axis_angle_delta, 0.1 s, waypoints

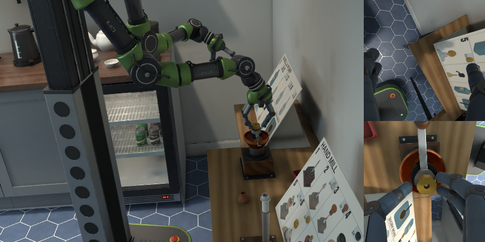R 567 24 196, -10 -3 -99, -97 -23 10, 36, tips 0 -27 145, 12 26 147, -12 26 147. L 393 571 228, 38 18 -91, 88 -37 30, 126, tips 0 75 145, 12 -74 147, -12 -74 147. Base. Camera 670 -1432 974, -23 86 -45, 97 20 -10

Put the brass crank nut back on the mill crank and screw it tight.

right position: -0.1 -0.1 0.0; rotation: -0.02 0.03 -1.00 2.6; gripper: 2.5; thumb: 0.0 0.5 0.0; index: 0.0 -0.5 0.0; middle: 0.0 -0.5 0.0
left position: -0.1 -0.1 0.1; rotation: 0.75 -0.66 -0.02 0.1
base: 0.0 0.0 0.0
